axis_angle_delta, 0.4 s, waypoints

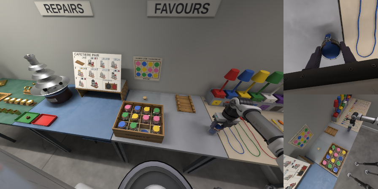R 704 -345 839, -1 0 -100, 18 -98 0, 49. Base. Camera 249 26 1414, 70 23 -67, 31 -95 0

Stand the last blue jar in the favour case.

position: -0.2 0.7 9.4; rotation: -0.14 -0.18 -0.97 0.5; gripper: 3.9
